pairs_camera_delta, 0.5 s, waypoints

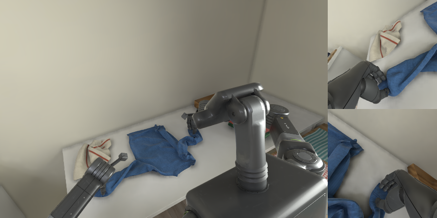R 162 121 1059, 4 86 52, -30 -48 83, 26, tips 15 26 124, 21 67 125, 4 67 125, -12 68 122, -27 70 110. L -258 326 754, 5 86 51, 75 31 -58, 22, tips 15 -29 124, 21 -65 126, 4 -65 125, -13 -66 122, -28 -68 109. Base. Camera 675, -5 -86 -51

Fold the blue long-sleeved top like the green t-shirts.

R: position x=+0 y=+4 z=+3 grip=-1 thumb thumb_x=+1 thumb_y=+0 thumb_z=+0 index index_x=+0 index_y=+0 index_z=-1 middle middle_x=+0 middle_y=+1 middle_z=+0 ring ring_x=+0 ring_y=+0 ring_z=+0 little little_x=+0 little_y=+0 little_z=+0 | L: position x=+0 y=+4 z=+2 grip=-1 thumb thumb_x=+0 thumb_y=+0 thumb_z=+0 index index_x=+0 index_y=+0 index_z=+0 middle middle_x=+0 middle_y=+0 middle_z=+0 ring ring_x=+0 ring_y=+0 ring_z=+0 little little_x=+0 little_y=+0 little_z=+0 | base forward=+0 left=+0 turn_left=+0.0
